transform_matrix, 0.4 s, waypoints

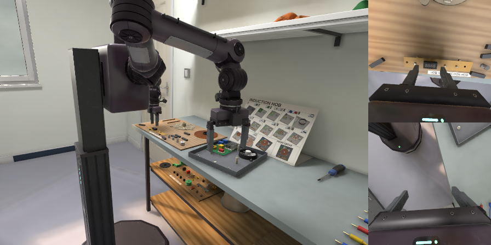R 201 -519 214, 0 -1 -100, 97 -25 0, 110. L 349 293 66, 0 0 -100, 5 -100 0, 53. Base. Camera -277 -963 466, 55 79 -27, 83 -56 2
right matrix: 0.249 0.968 0.001 0.201 0.968 -0.249 -0.005 -0.519 -0.005 0.003 -1.000 0.214; gripper: 0.110
left matrix: 0.999 0.049 0.002 0.349 0.049 -0.999 0.003 0.293 0.002 -0.002 -1.000 0.066; gripper: 0.053
base: 0.000 0.000 0.000

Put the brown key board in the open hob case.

right matrix: 0.249 0.968 0.001 0.201 0.968 -0.249 -0.004 -0.519 -0.003 0.002 -1.000 0.213
left matrix: 0.999 0.049 0.002 0.349 0.049 -0.999 0.004 0.292 0.002 -0.004 -1.000 0.033
